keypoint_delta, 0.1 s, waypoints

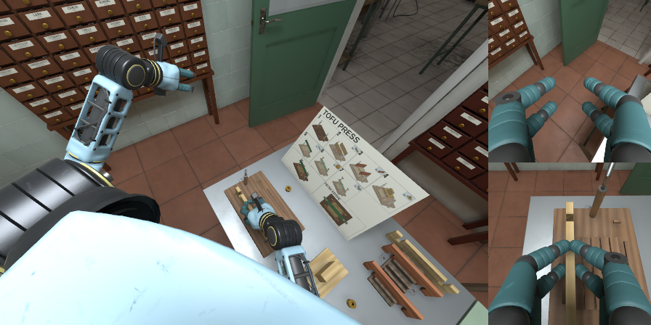R 22 654 223, -35 75 57, 85 0 53, 0, tips 19 -6 130, 19 7 130, -19 13 132, -19 -11 132. L -186 356 529, 27 61 74, 94 0 -35, 34, tips 19 25 131, 19 -25 131, -19 -25 131, -19 25 131. Base. Head 28 58. Camera 755, 0 85 53, 100 0 0

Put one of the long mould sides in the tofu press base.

R498509500498499498505498503t500501499i500497499m500492497r500507498 L499500500498500501507500499t500500500i500500500m500500500r500500500 B500500500
